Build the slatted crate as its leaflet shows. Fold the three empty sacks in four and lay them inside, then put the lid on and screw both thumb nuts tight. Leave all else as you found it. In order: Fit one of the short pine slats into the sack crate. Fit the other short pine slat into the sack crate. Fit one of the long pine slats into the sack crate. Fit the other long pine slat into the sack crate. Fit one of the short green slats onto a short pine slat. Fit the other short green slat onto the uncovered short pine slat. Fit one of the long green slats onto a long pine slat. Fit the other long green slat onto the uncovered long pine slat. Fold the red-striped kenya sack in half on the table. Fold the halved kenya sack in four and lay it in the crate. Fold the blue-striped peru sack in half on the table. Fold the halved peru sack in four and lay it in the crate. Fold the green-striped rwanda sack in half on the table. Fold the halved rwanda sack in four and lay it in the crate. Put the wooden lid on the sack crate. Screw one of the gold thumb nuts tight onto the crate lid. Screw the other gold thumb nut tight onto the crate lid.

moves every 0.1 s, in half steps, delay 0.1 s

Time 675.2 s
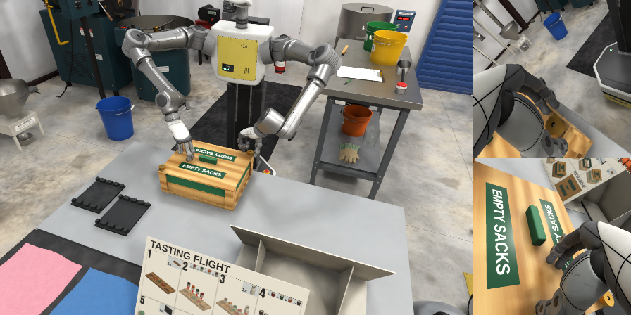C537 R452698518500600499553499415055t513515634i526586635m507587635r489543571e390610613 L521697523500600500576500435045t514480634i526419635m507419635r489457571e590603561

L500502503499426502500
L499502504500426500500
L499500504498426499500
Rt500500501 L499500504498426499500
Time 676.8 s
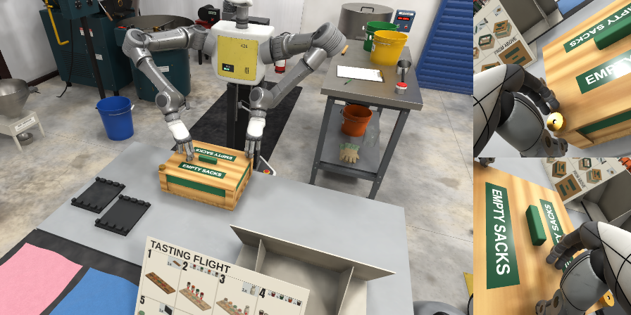C537 R452698518500600499552499415055t513515634i526586635m507587635r489543571e391611613 L522697523499600500510500599045t514480634i526419635m507419635r489457571e591586567

L495504506500426500500e466566466
L495504506501426498500
L495504506501426498500
L492502507501426498500
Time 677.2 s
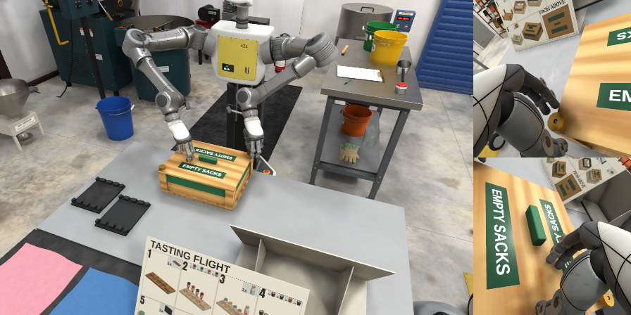C537 R452698517500600499552499415055t513515634i526586635m507587635r489543571e391611613 L522697523499600500458500591045t514480634i526419635m507419635r489457571e584594562

Rt500500501 L494502508501426498500
L495502506501426498500e438530482
L495502506501438498500e448530485
L494500505500452500500e461532488
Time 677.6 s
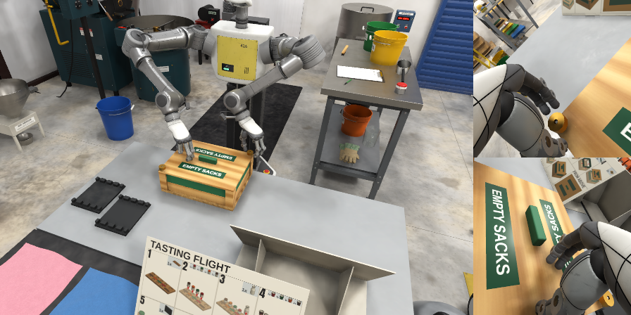C537 R452698517500600499552499415055t513515634i526586635m507587635r489543571e391610613 L522698523500600499417500556045t514480634i526419635m507419635r489457571e573595559

L495502506500472500500
hold
hold
hold
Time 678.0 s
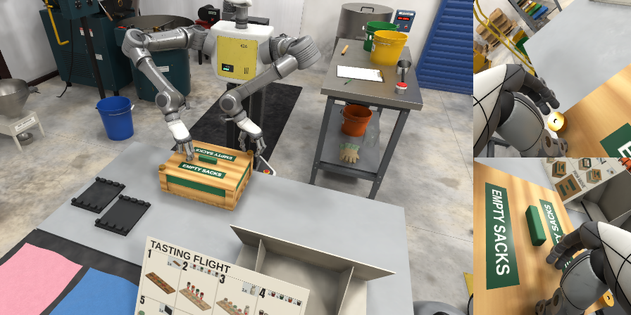C537 R452698517500600499552499415055t513515634i526586635m507587635r489543571e391610613 L522698523500600499409500542045t514480634i526419635m507419635r489457571e568596559

hold
Rt500500499
L496500502
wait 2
L496502505
